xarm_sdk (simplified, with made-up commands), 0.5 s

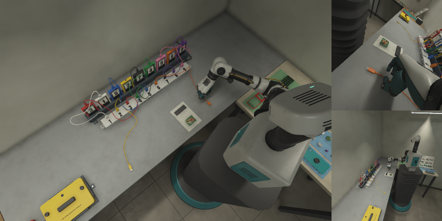R 304 -274 29, -14 4 -99, 25 97 0, 7, tips 17 31 107, 18 63 108, 7 44 74, -10 41 66, -22 40 59. Base. Camera 181 316 1143, 22 -31 -93, -81 -59 1
arm.set_servo_cartesian([304.1, -273.8, 29.5, 179.9, -8.1, 165.7])
arm.set_gripper_position(64)
arm.move_thumb(17.4, 31.2, 106.6)
arm.move_index(17.9, 63.1, 108.0)
arm.move_middle(6.5, 43.8, 74.3)
arm.move_ring(-9.8, 40.6, 66.3)
arm.move_little(-21.7, 39.6, 59.2)
base.move(0.0, 0.0, 0.0)

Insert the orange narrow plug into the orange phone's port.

arm.set_servo_cartesian([282.9, -267.4, 2.7, 179.9, -8.1, 165.7])
arm.set_gripper_position(65)
arm.move_thumb(17.3, 31.2, 106.8)
arm.move_index(17.8, 63.1, 108.0)
arm.move_middle(6.5, 43.8, 74.5)
arm.move_ring(-9.8, 40.6, 66.6)
arm.move_little(-21.6, 39.6, 59.0)
base.move(0.0, 0.2, 0.0)
